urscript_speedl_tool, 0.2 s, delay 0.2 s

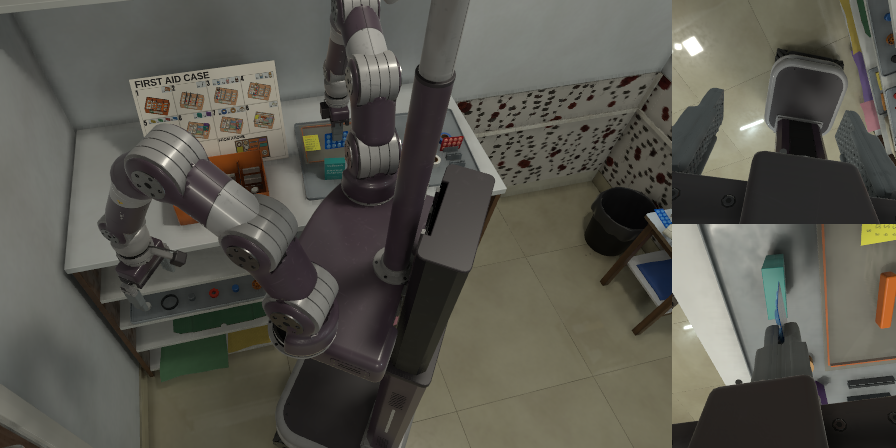R 24 998 1083, 1 100 -1, -19 1 98, 3. L -373 956 554, 0 100 0, 36 0 93, 94. Base. Camera 1168, 2 80 61, 100 -2 0

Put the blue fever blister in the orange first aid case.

speedl(in_tool([0.285, 0.029, 0.008, 0.00, 0.00, 0.00]), a=5) # right
rq_move(255) # right
speedl(in_tool([0.000, 0.000, 0.000, 0.00, 0.00, 0.00]), a=5) # left
rq_move(0) # left
set_base([0.000, 0.000, 0.00])
